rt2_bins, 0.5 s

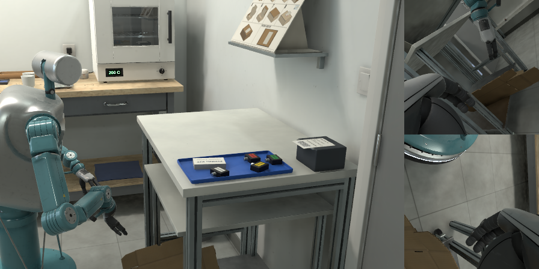R 421 -145 490, 58 -26 -77, -18 88 -44, 50, tips 15 15 124, 21 79 125, 4 79 125. L 323 206 510, 21 -27 -94, -58 74 -34, 72, tips 15 -3 125, 21 -90 125, 4 -90 125. Base. Camera 240 -1781 1442, 29 91 -30, 95 -30 1

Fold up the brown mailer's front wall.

0 177 151 93 127 130 128 157 128 132 128 128 123 128 128 124 128 128 128 128 128 128 128 65 128 128 128 128 128 128 128 128 128 128 128 128
